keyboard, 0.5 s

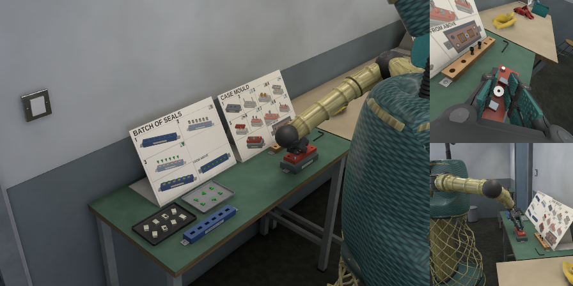R 360 968 1649, 41 57 71, 87 0 -50, 22. Base. Camera 1058, 0 50 86, 100 0 0

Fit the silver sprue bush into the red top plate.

> r1 z15
